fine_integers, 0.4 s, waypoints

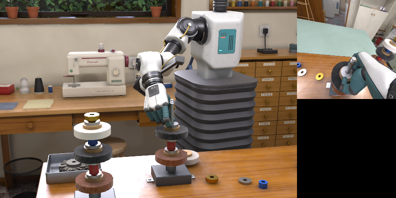R 581 -469 174, 20 36 -91, 88 -48 0, 21, tips 17 22 107, 17 71 108, 6 45 63, -11 42 56, -22 42 51. Base. Camera 1610 -899 551, -92 31 -25, 32 95 0
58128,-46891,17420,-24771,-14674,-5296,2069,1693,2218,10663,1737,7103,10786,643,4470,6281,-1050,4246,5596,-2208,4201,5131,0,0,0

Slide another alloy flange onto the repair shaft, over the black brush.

58120,-46896,17405,-24772,-14667,-5283,2753,1501,1680,10670,1706,7637,10791,643,4472,6273,-1071,4272,5562,-2140,4112,5208,20,-27,-1
